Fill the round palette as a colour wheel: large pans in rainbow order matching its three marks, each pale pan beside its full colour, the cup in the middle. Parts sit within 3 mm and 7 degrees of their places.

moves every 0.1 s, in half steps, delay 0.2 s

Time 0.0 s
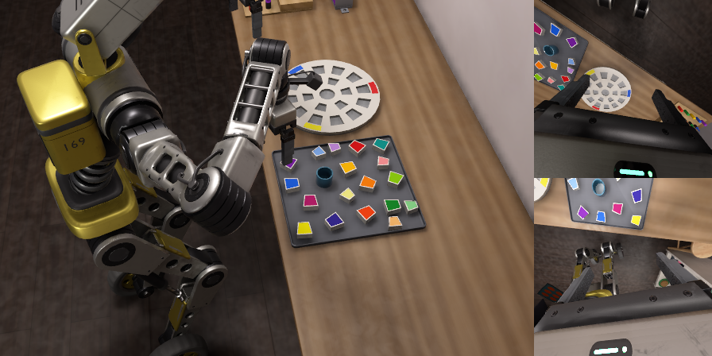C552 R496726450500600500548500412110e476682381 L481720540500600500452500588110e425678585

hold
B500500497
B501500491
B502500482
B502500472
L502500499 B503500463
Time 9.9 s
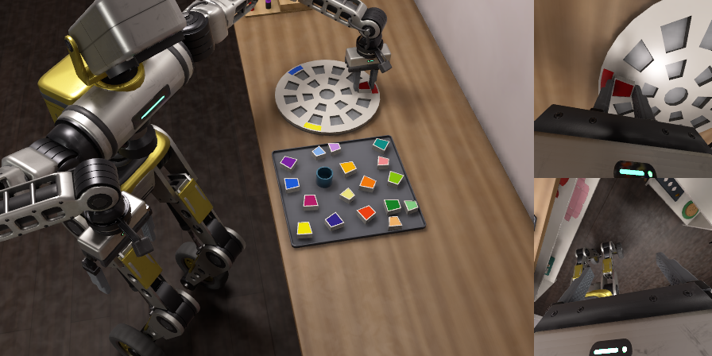C552 R434726381500600500448500414110e365682364 L559791559500600500401500483043e494715581

hold
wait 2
L500484500
L499468496
L499466478500498500500
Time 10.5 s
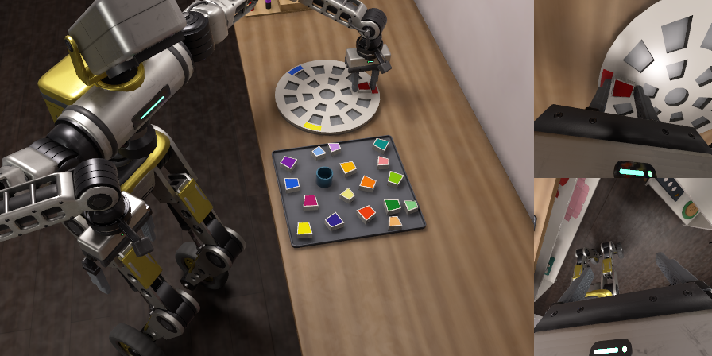C552 R434726381500600500448500414110e365682364 L559791559500600500401500483041e494715582

L498470457500496500500
L495480429500492500500
L493488403500488500500
L490494386500488500500
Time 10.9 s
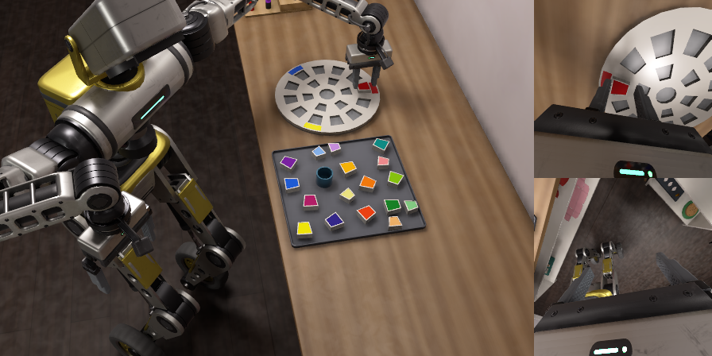C552 R434726381500600500448500414110e365682364 L559784552500600500402500481041e495715581

L491496374500486500500
L491500370500484500500e555486444
L489502368498486501500e558484434
L491500370498486501500e556486428
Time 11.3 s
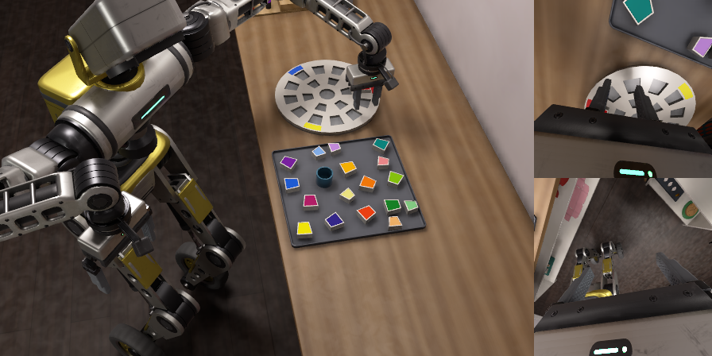C552 R434725381500600500448500414110e365682364 L557782526500600501404500471041e506713571

L491498370500484500500e553488421
L491500370500484500500
L491502370500486500500
L491500370499486498500
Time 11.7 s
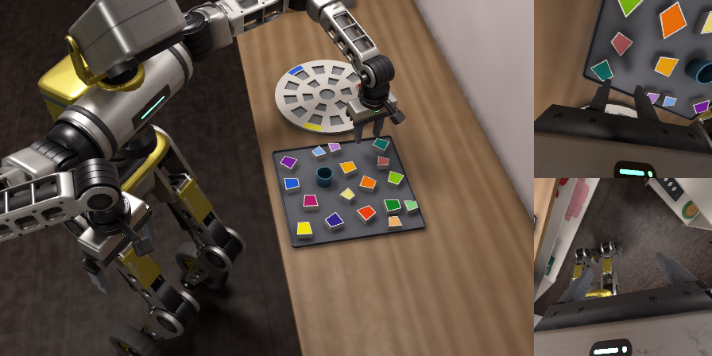C552 R434726381500600500448500414110e365682364 L554782496500600501408500460041e518710552

L490500373499486498500
L492502382497486500500
L491506394497488500500
L493506420500492500500
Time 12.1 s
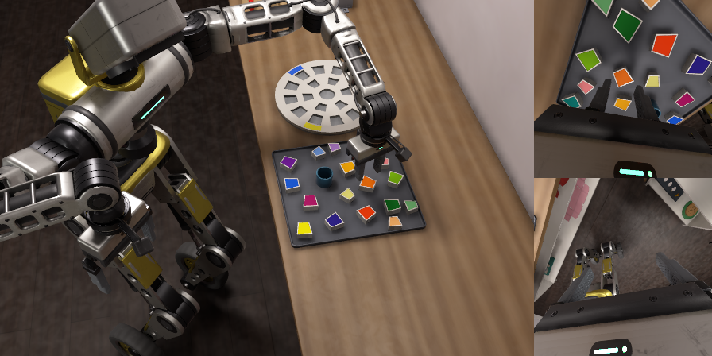C552 R434725381500600500448500414110e365682364 L552783468500600501413500450041e525711529

L495504446500494500500
L498500474
L500500493
hold
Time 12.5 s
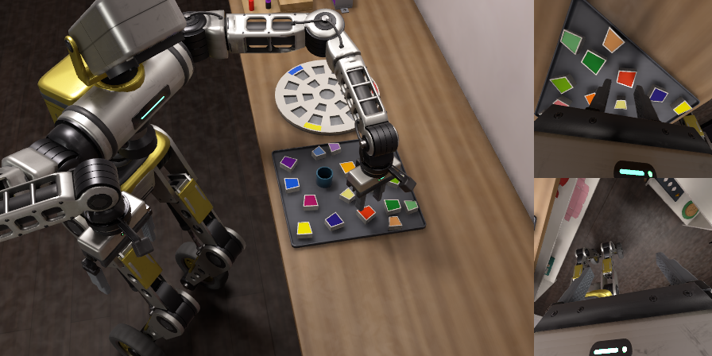C552 R434726381500600500448500414110e365682364 L551784452500600500417500445041e526712517

hold
L501518502
L501536502e500512493
L500540500e500512490
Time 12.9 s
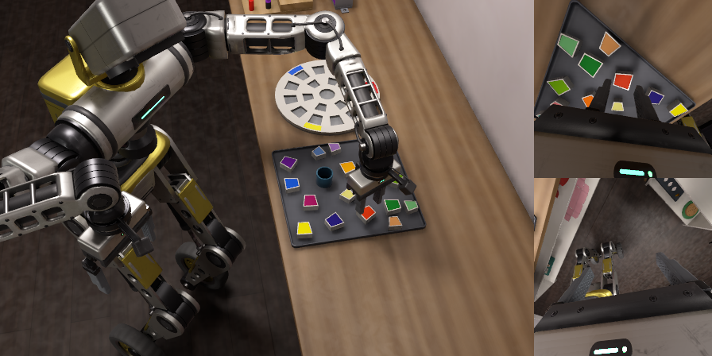C552 R434726381500600500448500414110e365682364 L551785452500600500417500445041e526713517

L499530498
L500518500
hold
hold
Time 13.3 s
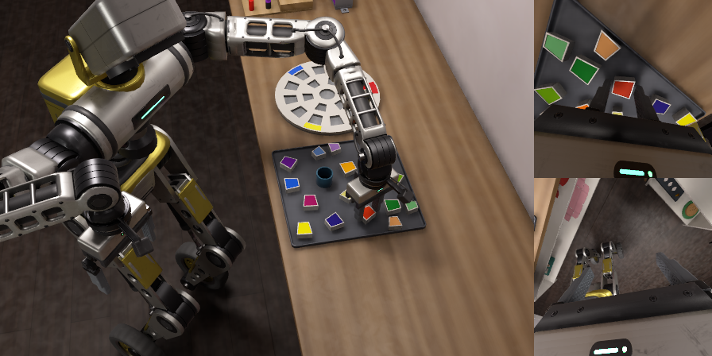C552 R434726381500600500448500414110e365682364 L551792452500600500416500445041e526715516

L498500501500500500489
hold
hold
hold
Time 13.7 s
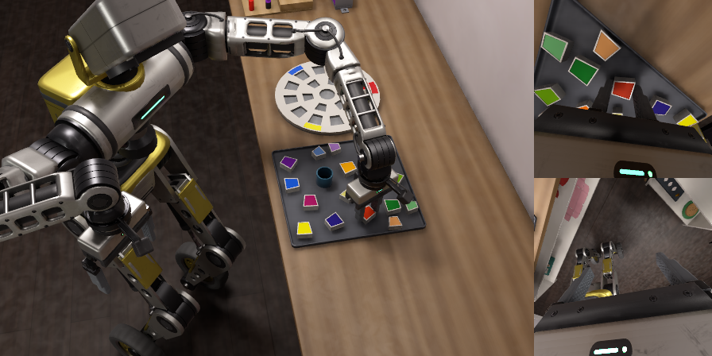C552 R434726381500600500448500414110e365682364 L551792452500600500416500445033e526715516

hold
L500500500500500500496
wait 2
L500478500
L500458503500498500500
L502454519500486500500
L505460544500470500500
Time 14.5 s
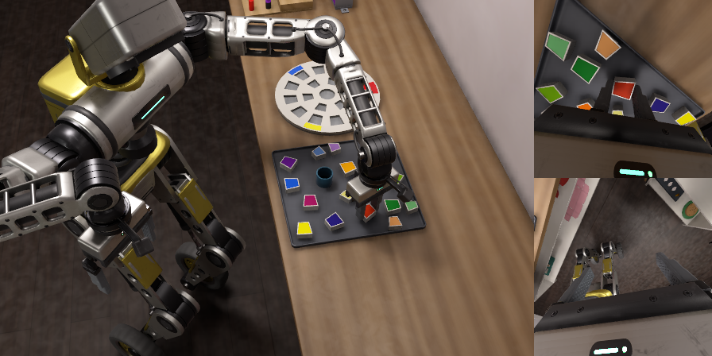C552 R434726381500600500448500414110e365682364 L551787452500600500417500444033e526713517

L507472572500452500500
L507484600500434500500
L508492618500422500500
L510496627501414502500
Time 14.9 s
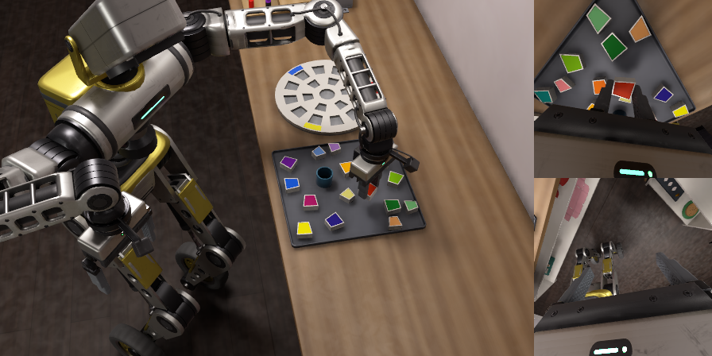C552 R434726381500600500448500414110e365682364 L552781467501600500442500419033e525709532

L511498632501410502500
L511500632500410500500e457502597
L511500632500410500500e449504593
L509500633500410500500e445506583
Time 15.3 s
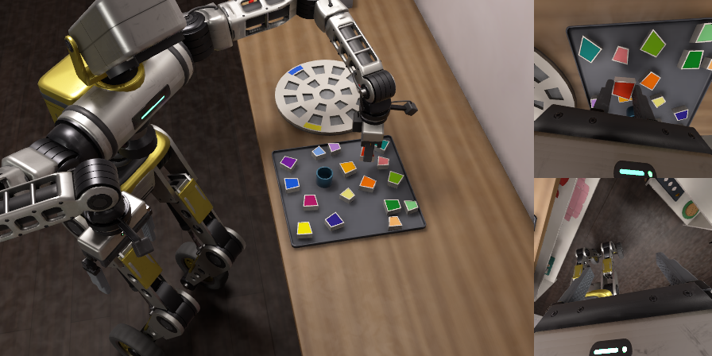C552 R434725381500600500448500414110e365682364 L554780496500600500506500400033e516709556

L509502633501410502500
L509504630501410502500
L511508622503416500500
L510510607502428499500
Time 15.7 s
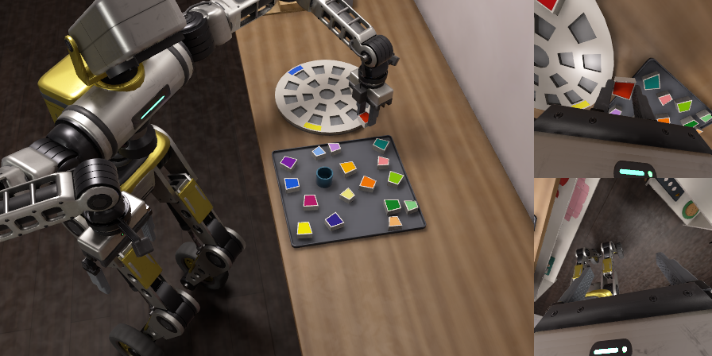C552 R434726381500600500448500414110e365682364 L556781526500600499569500427033e504712573

L505512581502446499500
L503510555500462500500
L503506528500480500500
hold
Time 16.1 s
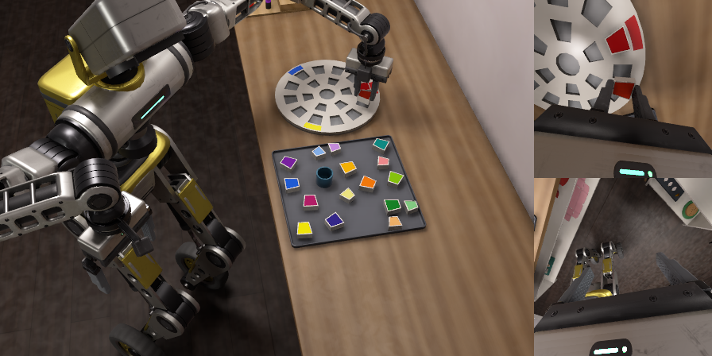C552 R434725381500600500448500414110e365682364 L558783545500600500593500463033e496714580

hold
hold
hold
L499516498
L499532498500502500500
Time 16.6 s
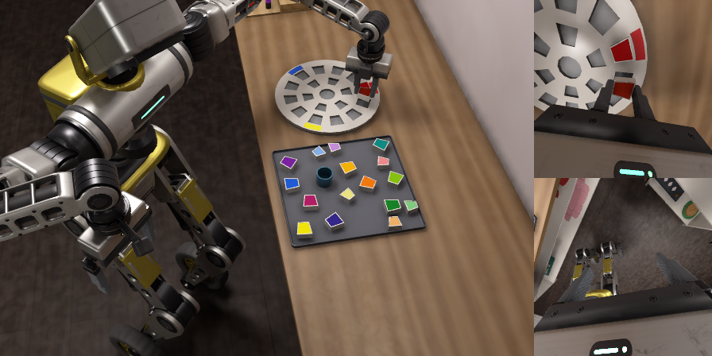C552 R434726381500600500448500414110e365682364 L558784546500600500594500466033e496714580

L500532500
L500524500
L500516500
L500510500500500500510
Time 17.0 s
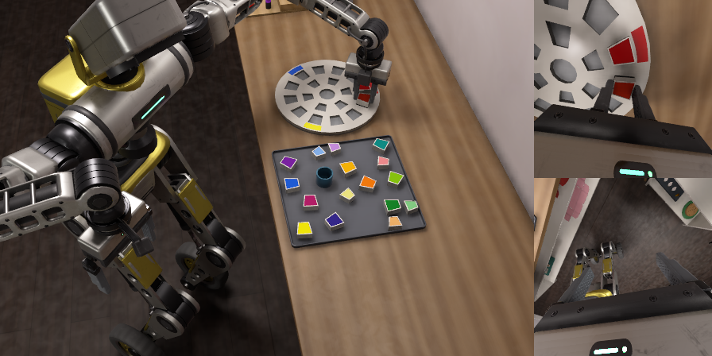C552 R434726381500600500448500414110e365682364 L558790545500600500594500465033e497715579

L500504500500500500508
hold
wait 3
L500484500
L500468497
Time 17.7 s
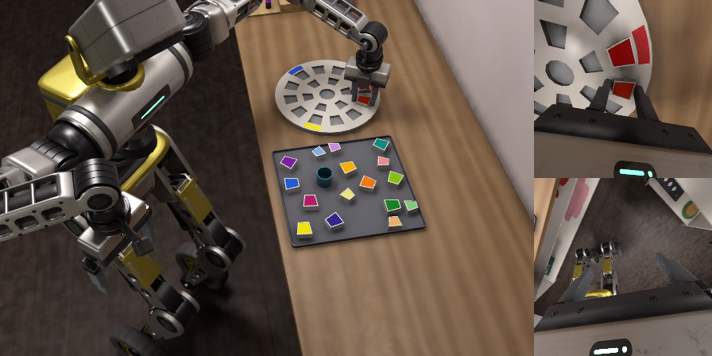C552 R434726381500600500448500414110e365682364 L558791545500600500594500465041e497715579

L498464481
L499470461
L498480434500502500500
L496488411
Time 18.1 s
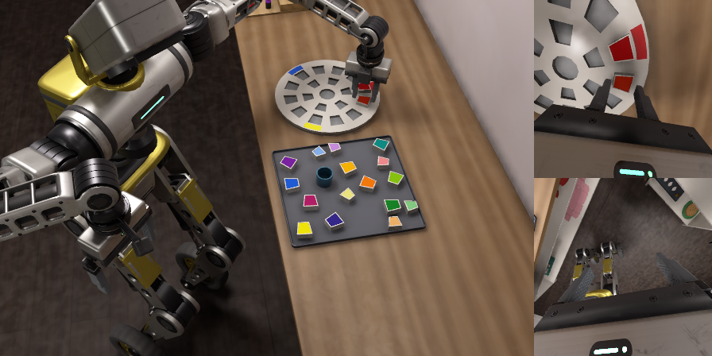C552 R434725381500600500448500414110e365682364 L558785543500600500594500465041e498714579

L493494393501502502500e545484454
L493498383500504500500e554482442
L495498379500504500500e554484435
L493500380e552490429
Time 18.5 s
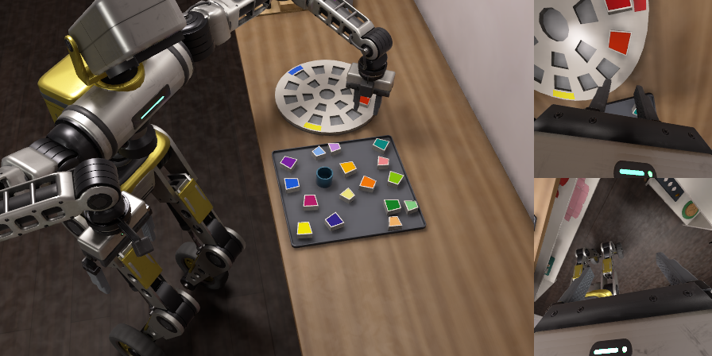C552 R434725381500600500448500414110e365682364 L557782522500600500593500463041e508711569

L493500380498502501500e550492420
L493502383500504500500e544492418
L493504390500504500500e536496418
L496504404e529498421
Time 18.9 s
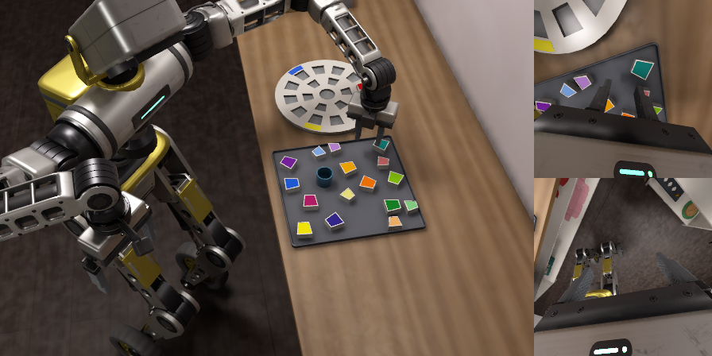C552 R434725381500600500448500414110e365682364 L555782495500600501592500461041e519709551

L498504427
L499504451499502498500
L499502476
hold
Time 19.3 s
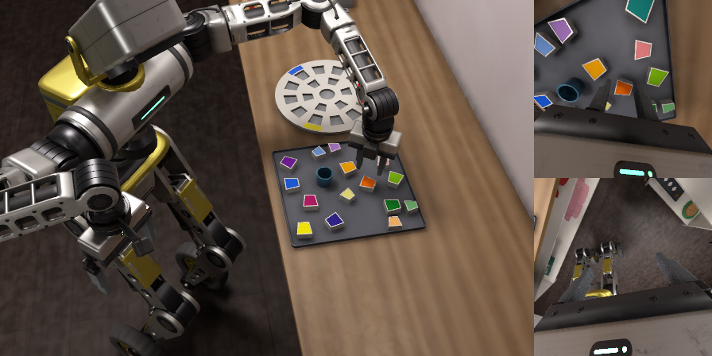C552 R434726381500600500448500414110e365683364 L554783476500600501592501460041e524709537

hold
hold
hold
L498518501
L497536500
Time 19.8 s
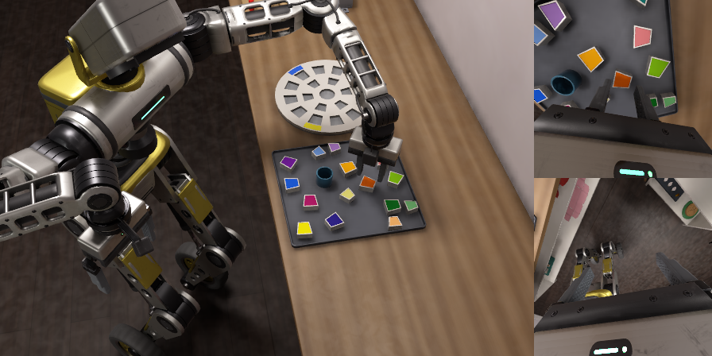C552 R434726381500600500448500414110e365683364 L554784474500600500591500459041e524709537

L499540498
L502532499
L500516500
hold
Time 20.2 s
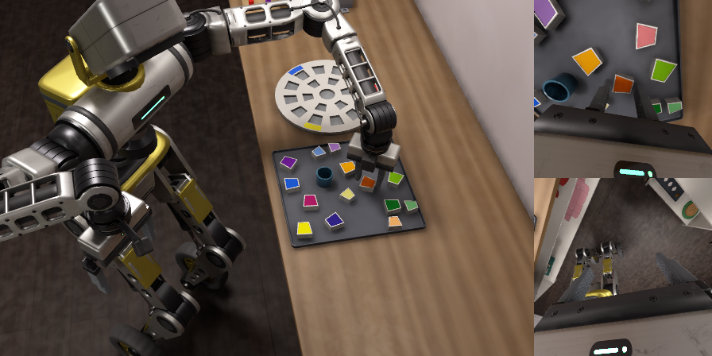C552 R434726381500600500448500414110e365683364 L554791474500600501591500459041e524713535

L500500500
L501500502498500501489
hold
L500500500
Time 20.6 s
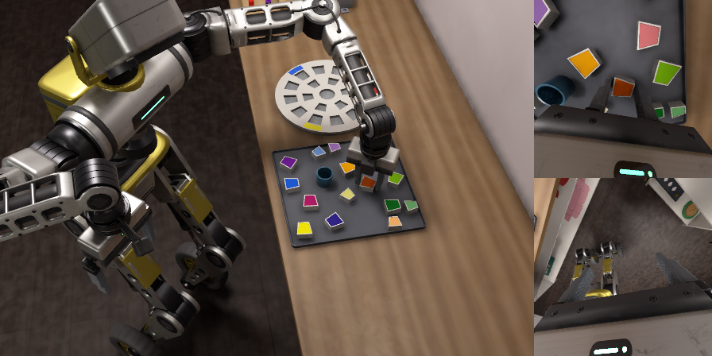C552 R434726381500600500448500414110e365683364 L554792474500600500591500459041e524713535

hold
hold
L500500500500500500496
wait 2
L500478500
L501458502500502500500
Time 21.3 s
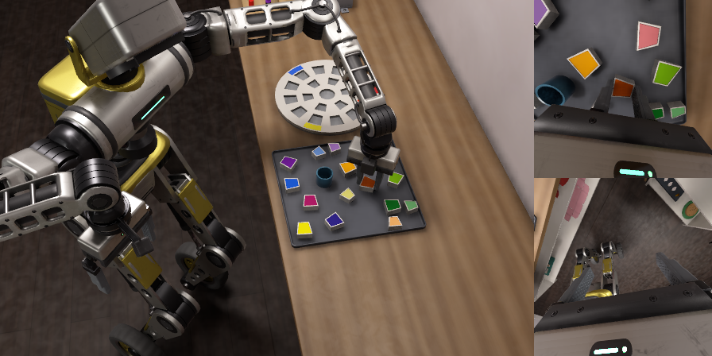C552 R434726381500600500448500414110e365683364 L554792474500600500591500459033e524713535

L500454507500514500500
L498462517500530500500
L497472530500548500500
L499482538500566500500
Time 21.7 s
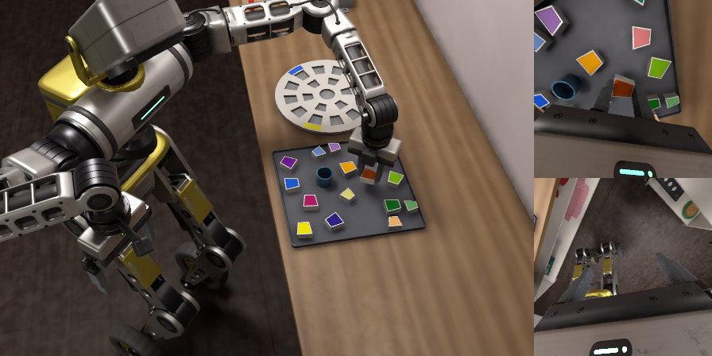C552 R434726381500600500448500414110e365683364 L554783476500600500586500449033e523709539

L497492547501578502500e487496540
L498496551500586500500e485496541
L497500552500590500500e482496543
L497500552500592500500
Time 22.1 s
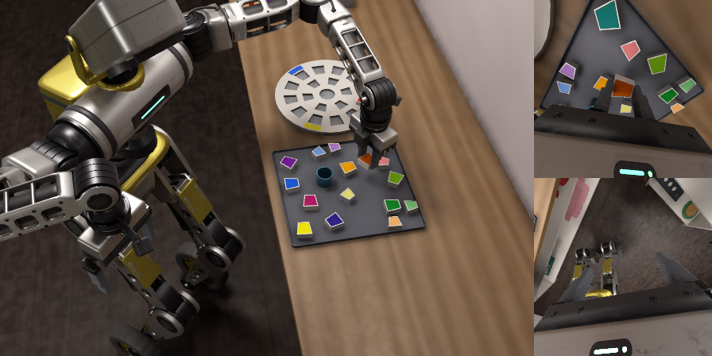C552 R434725381500600500448500414110e365682364 L553780486500600500544500410033e520708548

L497500552500592500500
L498500551500590500500
L497500552500590500500
L497500552500590500500
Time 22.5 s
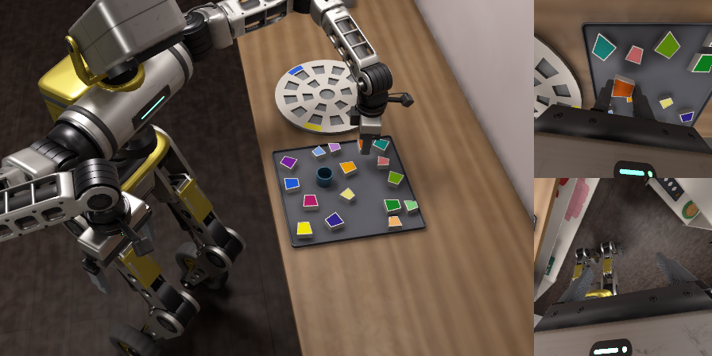C552 R434726381500600500448500414110e365682364 L552780497500600500477500403033e516710557

L497500552500592500500
L497500552500592500500
L497500552500592500500
L497500552500590500500e471498531
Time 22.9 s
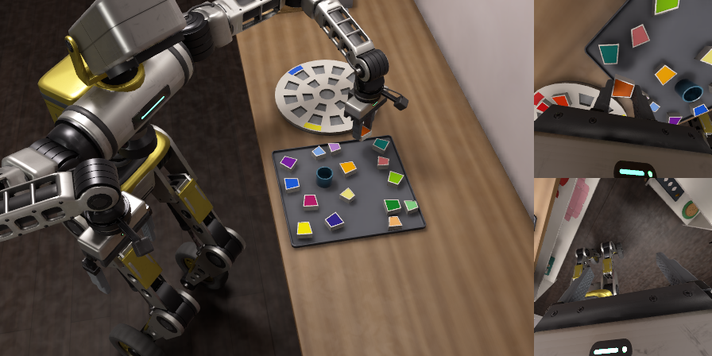C552 R434726381500600500448500414110e365682364 L552780509500600500420500441033e510711566

L497500552500590500500
L498500551500592500500
L497502552500592500500
L497504552500590500500
